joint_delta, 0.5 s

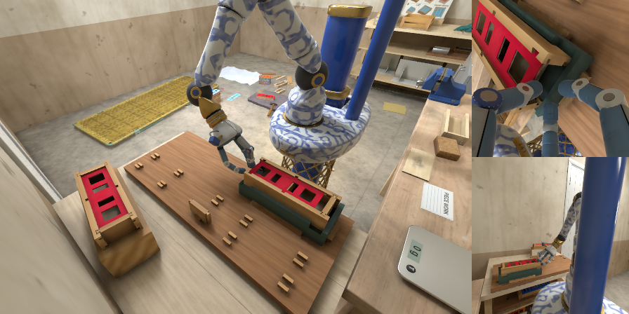R joints 39 32 19 116 38 59 42, 436 15 95, -1 71 -70, -1 -70 -71, 22, tips 0 -19 146, 16 9 146, -16 9 147. Torso joints 533. Base. Camera 824 308 544, -57 -50 -65, -65 76 -1

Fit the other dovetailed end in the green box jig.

R486494510514516482505501t500499500i500500500m500500500 B500500500
